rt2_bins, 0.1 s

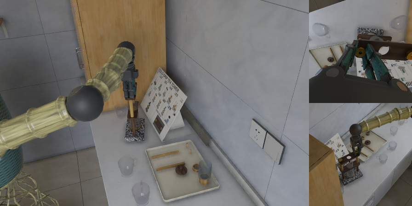R 761 36 1092, -1 1 -100, 52 86 0, 24. Camera 519 -1140 1775, 26 81 -53, 94 -33 -4

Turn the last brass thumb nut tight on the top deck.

0 128 128 128 128 128 114 214
